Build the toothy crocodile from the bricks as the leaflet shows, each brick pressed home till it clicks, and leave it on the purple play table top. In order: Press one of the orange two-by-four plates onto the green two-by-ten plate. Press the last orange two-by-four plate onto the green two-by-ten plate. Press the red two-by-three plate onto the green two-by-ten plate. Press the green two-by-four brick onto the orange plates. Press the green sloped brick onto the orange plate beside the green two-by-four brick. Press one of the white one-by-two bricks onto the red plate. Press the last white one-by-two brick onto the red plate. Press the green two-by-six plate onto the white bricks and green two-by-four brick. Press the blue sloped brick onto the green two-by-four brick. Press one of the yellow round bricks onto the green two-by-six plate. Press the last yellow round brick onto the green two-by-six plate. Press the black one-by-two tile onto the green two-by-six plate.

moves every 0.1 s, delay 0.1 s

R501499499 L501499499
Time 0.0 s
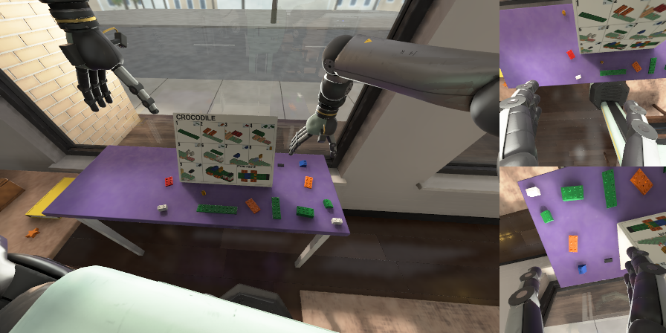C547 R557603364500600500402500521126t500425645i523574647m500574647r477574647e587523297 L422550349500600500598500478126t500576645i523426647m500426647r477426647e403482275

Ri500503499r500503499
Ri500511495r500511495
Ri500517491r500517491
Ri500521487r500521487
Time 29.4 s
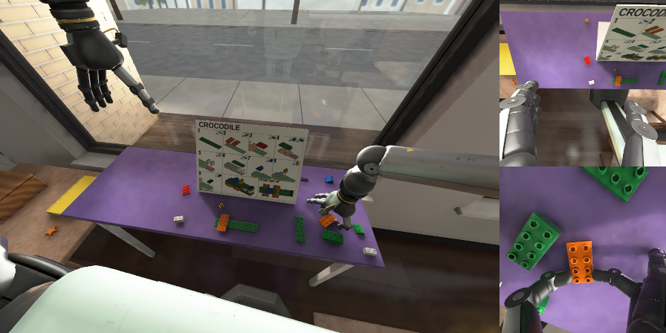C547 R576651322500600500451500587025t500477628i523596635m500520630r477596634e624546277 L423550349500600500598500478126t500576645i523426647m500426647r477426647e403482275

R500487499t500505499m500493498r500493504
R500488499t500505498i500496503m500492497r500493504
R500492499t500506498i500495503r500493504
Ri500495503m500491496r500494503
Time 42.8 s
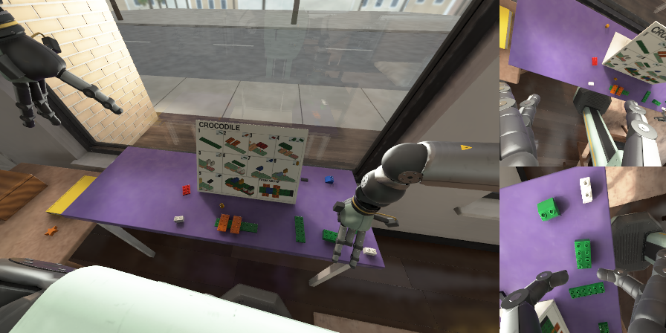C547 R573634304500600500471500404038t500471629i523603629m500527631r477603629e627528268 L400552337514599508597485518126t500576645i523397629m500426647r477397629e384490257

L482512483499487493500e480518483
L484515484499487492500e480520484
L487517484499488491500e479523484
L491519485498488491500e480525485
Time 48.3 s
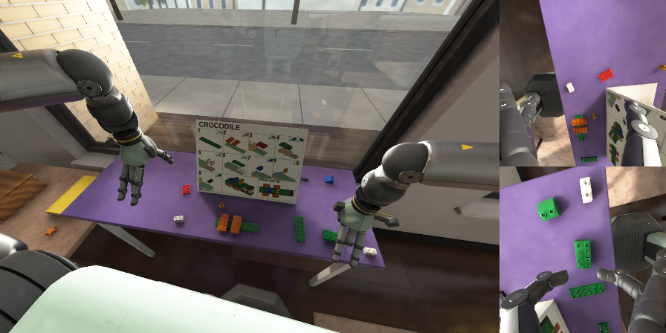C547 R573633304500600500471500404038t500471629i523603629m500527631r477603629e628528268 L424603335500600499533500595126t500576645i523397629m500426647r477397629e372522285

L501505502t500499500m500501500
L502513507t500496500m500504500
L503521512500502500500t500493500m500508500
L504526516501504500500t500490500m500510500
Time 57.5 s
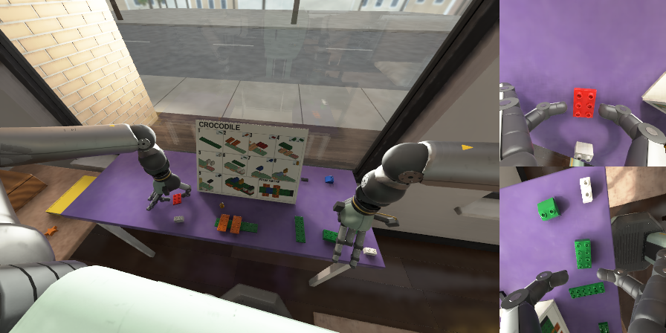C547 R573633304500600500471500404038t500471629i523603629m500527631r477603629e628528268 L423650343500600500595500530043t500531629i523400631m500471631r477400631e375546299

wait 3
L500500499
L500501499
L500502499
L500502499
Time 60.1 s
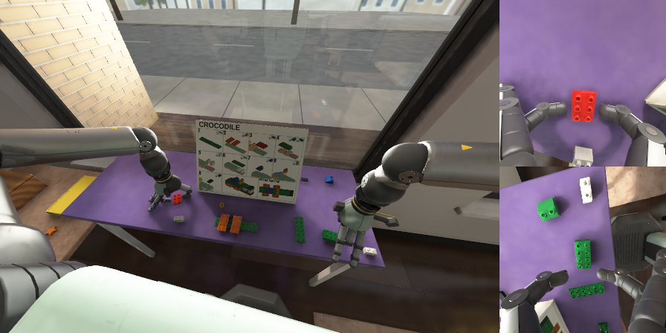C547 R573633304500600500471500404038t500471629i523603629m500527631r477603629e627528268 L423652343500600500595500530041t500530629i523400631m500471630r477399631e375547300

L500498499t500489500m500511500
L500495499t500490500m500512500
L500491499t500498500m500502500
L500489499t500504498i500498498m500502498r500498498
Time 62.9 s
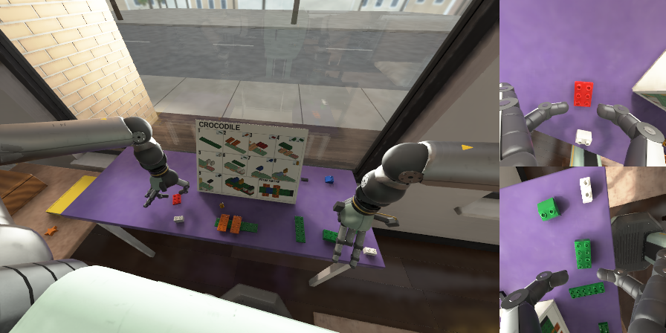C547 R573633304500600500471500404038t500471629i523603629m500527631r477603629e628528268 L423644343500600500595500530038t500529629i523399631m500473631r477399631e373546298

L500519500
L500515499t500498500i500498498m500502500r500498498
L500508499t500495500m500505500
Lt500491500m500509500
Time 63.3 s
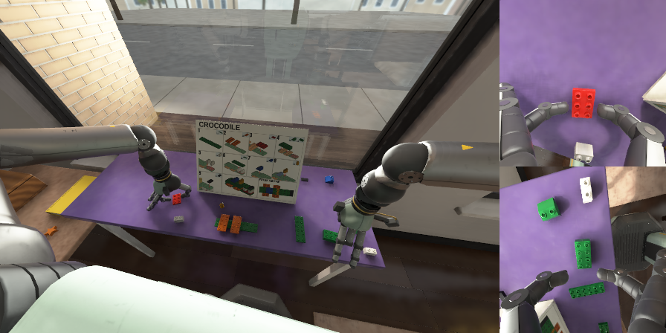C547 R573633304500600500471500404038t500471629i523603629m500527631r477603629e628528267 L423652343500600500595500530037t500528629i523399631m500474631r477399631e374548299

Lt500489500m500511500
Lt500490500m500505500
Lt500503499i500498498m500502498r500498498
Lt500502497i500500499m500506496r500500499
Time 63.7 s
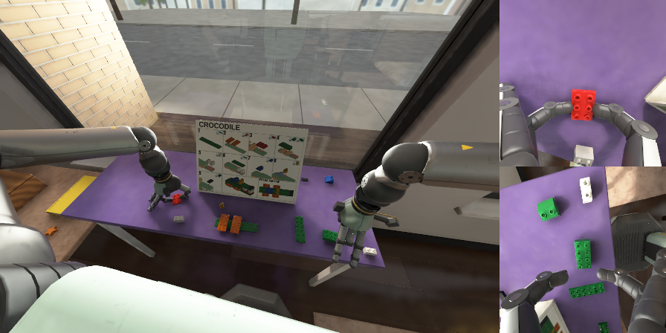C547 R573633304500600500471500404038t500471629i523603629m500527631r477603629e627528268 L423652343500600500595500530026t500522630i523400631m500478632r477400631e374548299

Li500502502r500502502
Lt500498498i500503502m500506498r500503502
L500497499i500502502r500502502
L501494499t500496500m500504500
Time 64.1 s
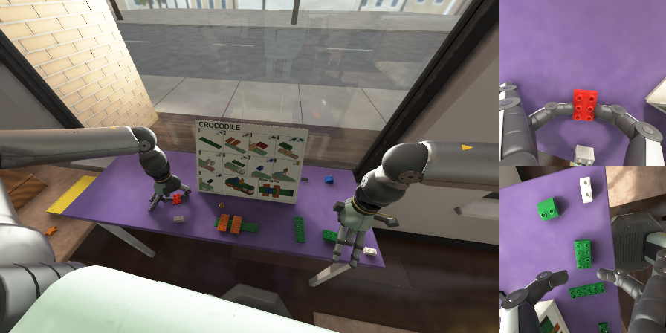C547 R573633304500600500471500404038t500471629i523603629m500527631r477603629e628528268 L423652343500600500595500530026t500525628i523402634m500481629r477403634e374548299

L501491499i500504503m500505499r500504503
L500489499t500495499m500506498
L500487499t500495498i500504503m500508497r500504503
L500487499t500494497i500506504m500509496r500506504
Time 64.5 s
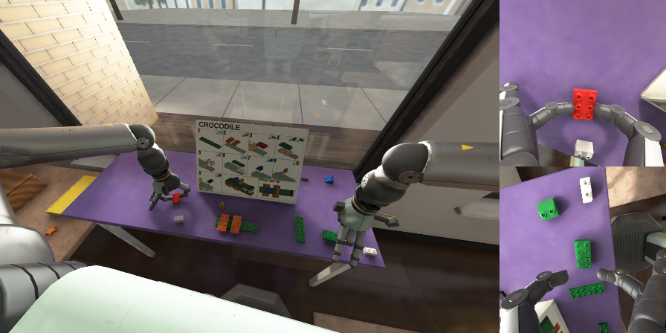C547 R573633304500600500471500404038t500471629i523603629m500527631r477603629e628528268 L423648343500600500595500530025t500524629i523406637m500481631r477406637e373547298

L500492499
Li500505503r500505503
Li500505503r500505503
hold
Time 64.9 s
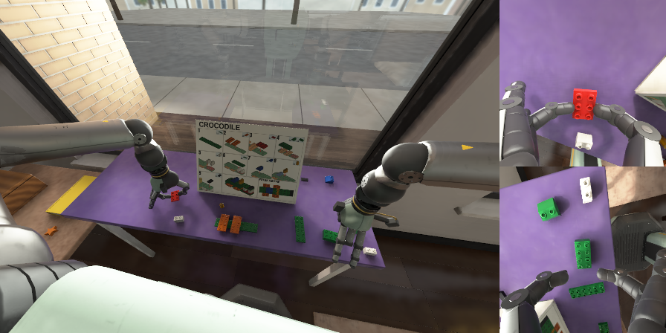C547 R573633304500600500471500404038t500471629i523603629m500527631r477603629e628528268 L423646343500600500595500530025t500524629i523413641m500481631r477413641e373546298

L501498499t500495498i500505503r500505503
L502492498m500507497
L505485497t500496498
L514485494500499500500i500501500m500506498r500501500
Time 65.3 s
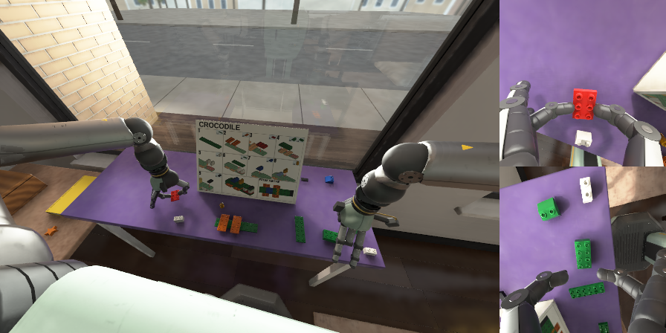C547 R573633304500600500471500404038t500471629i523603629m500527631r477603629e628528268 L424643342500600500595500530025t500524629i523417643m500481631r477417643e373545297

L524488490500497500500t500496499i500500499r500500499e508491510
L535491486500492500500r500499499e516490518
L543493483500486500500m500505498r500500499e521491523
L549496480500479500500r500499500e527493528
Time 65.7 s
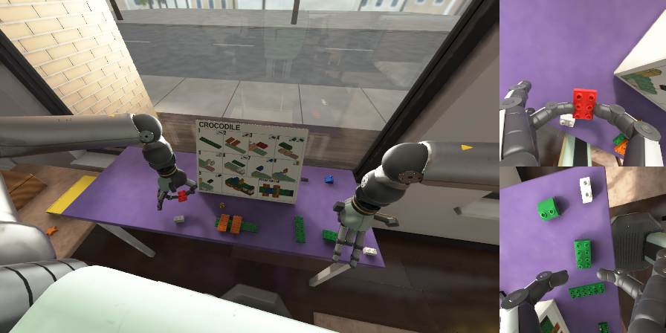C547 R573634304500600500471500404038t500471629i523603629m500527631r477603629e628528268 L438639337500600500591500541025t500524629i523417642m500481631r477417643e379542304

L552498478500474500500t500497498i500499500r500499499e533494531
L554499477499472500500i500498499r500498499e539495533
L554499477499472500500e545496533
L555499477500471500500r500498499e549498532
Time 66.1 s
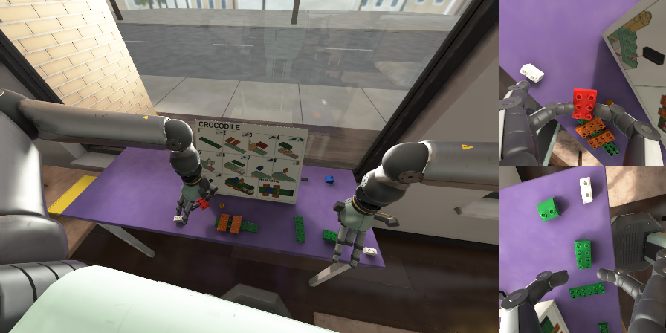C547 R573633304500600500471500404038t500471629i523603629m500527631r477603629e627528268 L461638328499600499568501574025t500524629i523416642m500481631r477416642e396539318

L555500477500471499500i500499499e551500528
L555501478500471499500e554501524
L552502479500473499500e557494519
L545503481499479499500e552494513
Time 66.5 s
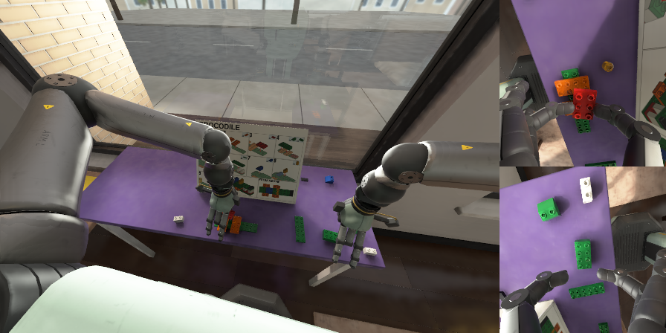C547 R573633304500600500471500404038t500471629i523603629m500527631r477603629e627527268 L482639319500600499536501593025t500524629i523415641m500481631r477415641e413538327

L540505483500484500500e546501511
L530510486500491500500e535509508
L521512491500496499500e526511504
L511514495
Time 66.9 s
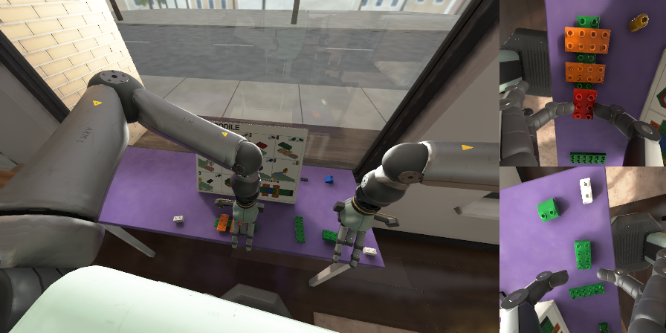C547 R572634304500600500471500404038t500471629i523603629m500527631r477603629e627528268 L499643313500600499516501599025t500524629i523415641m500481631r477415641e436540332

L503514497
L500508499
hold
hold
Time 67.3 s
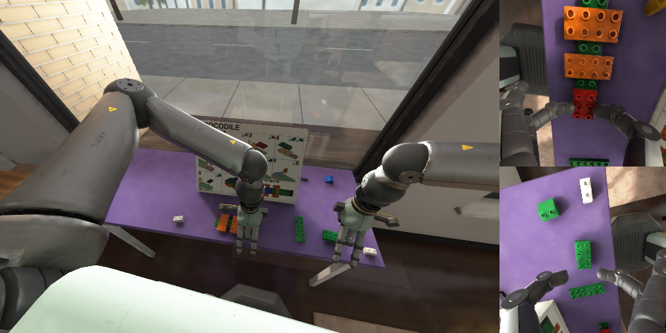C547 R573633304500600500471500404038t500471629i523603629m500527631r477603629e627528268 L500647312500600499516501599025t500524629i523415641m500481631r477415641e438543333

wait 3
L498500500
hold
hold
L499499499
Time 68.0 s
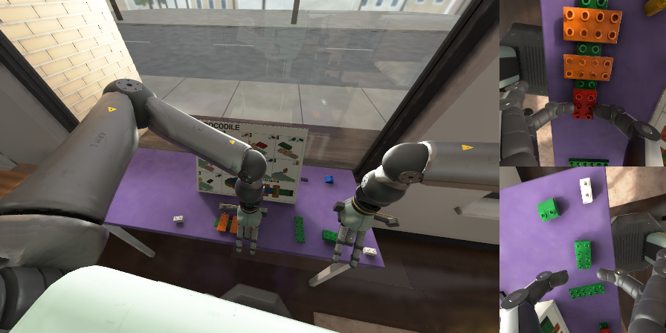C547 R573633304500600500471500404038t500471629i523603629m500527631r477603629e627528268 L500647312500600499516501599025t500524629i523415641m500481631r477415641e437543332

hold
Li500499500m500506497
L501501500500499500500t500496499i500500501
L503502500i500502501r500501501
L502503500500499500500i500503502r500502501
L500502499t500496498i500503501
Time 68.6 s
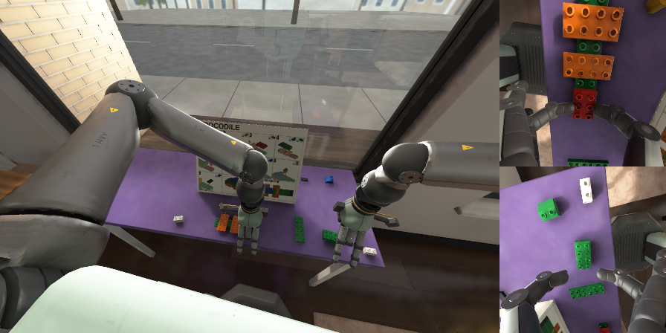C547 R573633304500600500471500404038t500471629i523603629m500527631r477603629e627528268 L501648313500600499515501599025t500524630i523416642m500481631r477415642e438544333

L499502499i500502501r500502501
L499502499
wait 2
L500499499
L500497500
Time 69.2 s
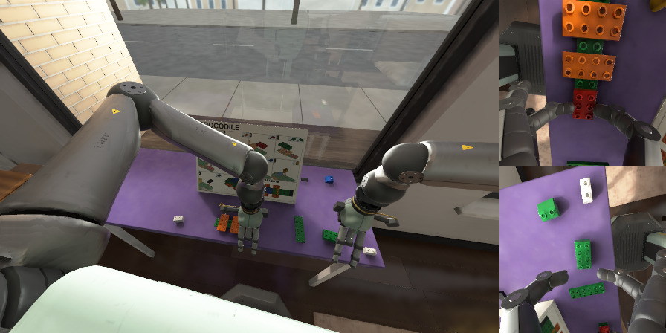C547 R573633304500600500471500404038t500471629i523603629m500527631r477603629e627528268 L501649312500600499515501599025t500524629i523418643m500481631r477417643e438544333

L500497500
hold
L500500499
L500501499
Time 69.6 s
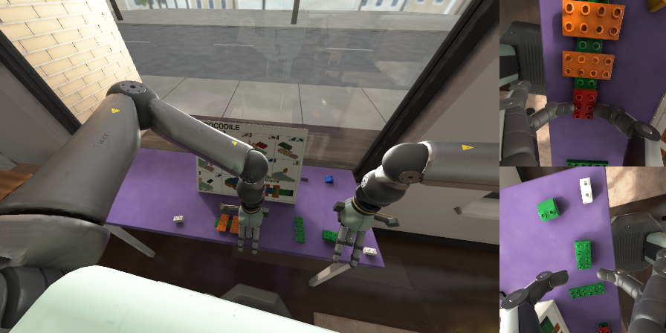C547 R573633304500600500471500404038t500471629i523603629m500527631r477603629e627528268 L501648313500600499515501599025t500524629i523418643m500481631r477417643e438544333

L499502499
L499502499
hold
hold
L499502499t500494497i500501501m500508496r500502501
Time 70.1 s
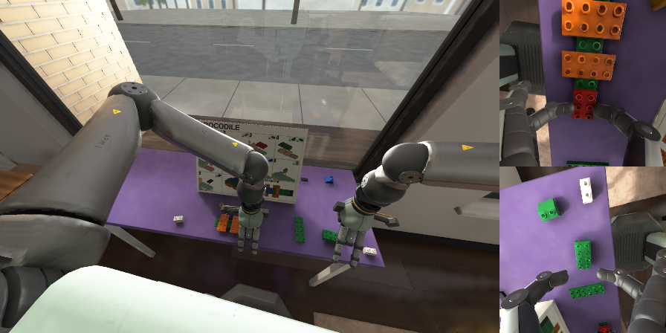C547 R573633304500600500471500404038t500471629i523603629m500527631r477603629e627528268 L501649313500600499515501599025t500524629i523418643m500481631r477417643e439544333

L499504499t500496498m500507497
L499502499t500499499m500502499r500501500
L499500499t500500501i500500499m500500501r500499499
Lt500501501m500499501
L499499500i500499499m500498501
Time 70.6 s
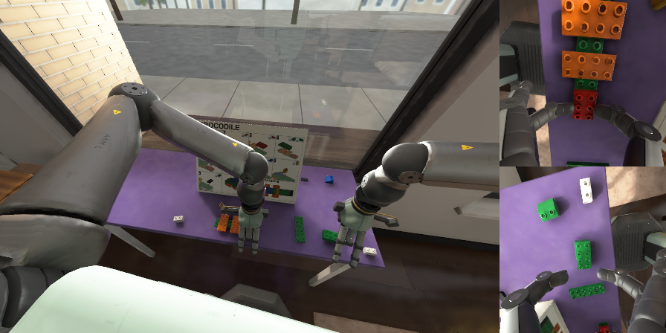C547 R573634304500600500471500404038t500471629i523603629m500527631r477603629e627528268 L501649312500600499515501599025t500524629i523419643m500481630r477418643e439545333

L499494500t500501500r500499500
L500489500501500500500t500498499i500479486m500502499r500480487
L500490499t500496499i500482488m500505498r500482489
Lt500494498i500491495m500508497r500492495
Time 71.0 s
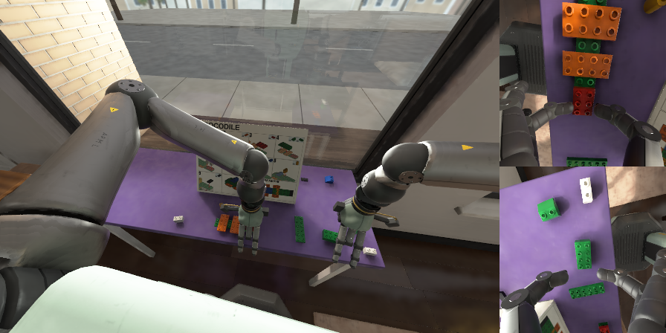C547 R573633304500600500471500404038t500471629i523603629m500527631r477603629e627528268 L501646313500600500515500599024t500523629i523405635m500481630r477404634e438543333

Lt500497500i500493494m500502500r500494495
Lt500496500m500503501
Lt500497501i500495496m500503502
Lt500496500r500498498
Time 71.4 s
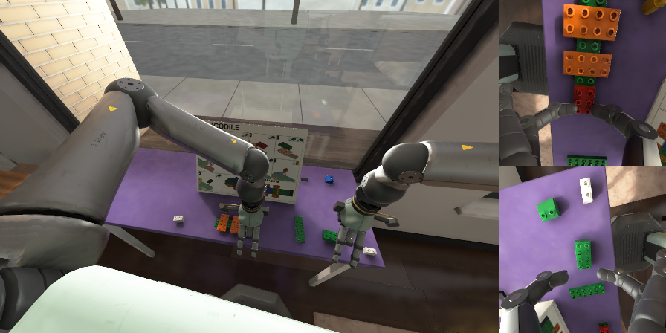C547 R573633304500600500471500404038t500471629i523603629m500527631r477603629e627528267 L501646313500600500515500599016t500519629i523398629m500486630r477398630e438543332

Lt500496500m500505500
Lt500495500
hold
Lt500496500m500501500
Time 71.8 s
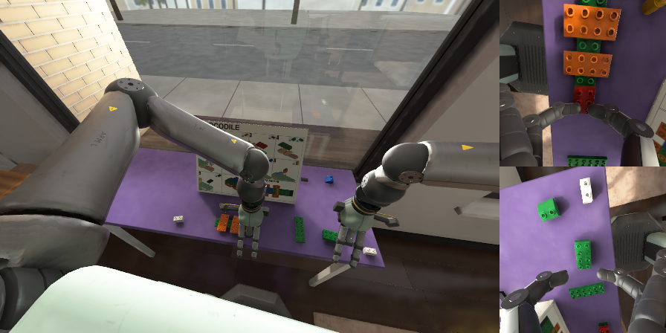C547 R573633304500600500471500404038t500471629i523603629m500527631r477603629e627528268 L501646313500600500515500599007t500515629i523397629m500490630r477400631e438543333

Lt500500499m500502499
Lt500498498i500502502m500505498r500499499
Lt500498500i500501500m500500501r500497497
Lt500499500m500501500r500498498
L499502499t500498501i500499499m500497501r500496496
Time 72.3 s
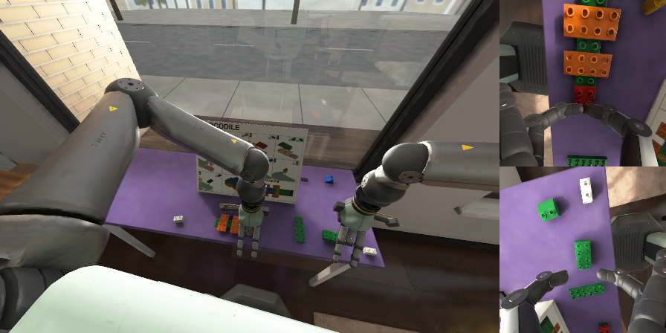C547 R573633304500600500471500404038t500471629i523603629m500527631r477603629e627528268 L501646313500600500515500599002t500512628i523399631m500493630r477401632e438543333

L499505499i500496496
L499506500i500496496
L500506500i500496496
L499508499
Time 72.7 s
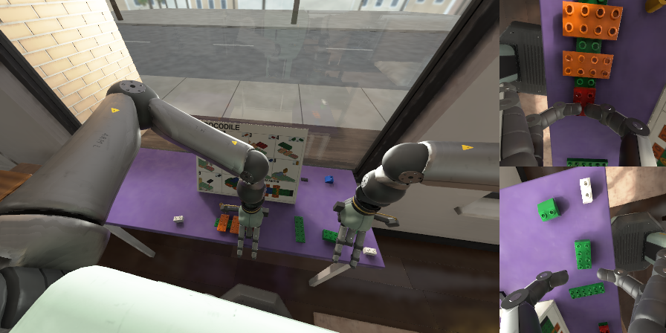C547 R573633304500600500471500404038t500471629i523603629m500527631r477603629e627528268 L501648313500600500515500599002t500511628i523400632m500491630r477401632e439544333

L499509498t500501501
L499510499t500501502m500499503
L499511499
L499511498t500502504
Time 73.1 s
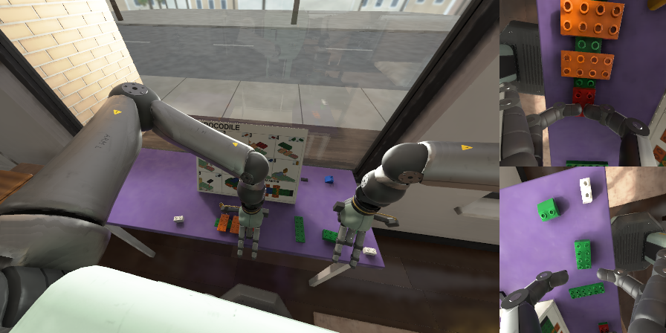C547 R573634304500600500471500404038t500471629i523603629m500527631r477603629e627528268 L501649313500600500515500599001t500510626i523400632m500491628r477401632e439545333

L499510498t500505505m500496505
L499504498t500506505m500495505
L499497499m500494506
L499494499t500507506m500493506
